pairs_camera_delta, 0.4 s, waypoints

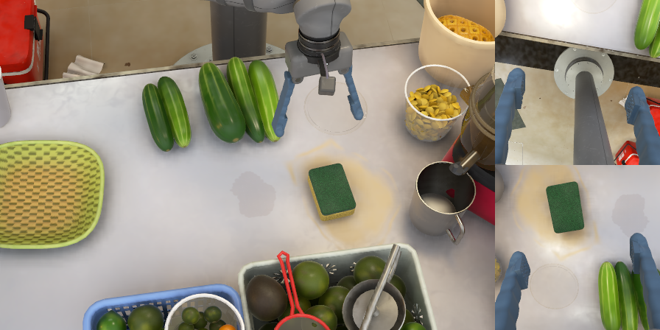R 119 -79 1402, 5 68 74, -97 21 -13, 124. L 165 -353 1484, -1 49 87, -99 12 -8, 124. Camera 1355, 1 -49 -87

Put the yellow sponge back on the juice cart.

done
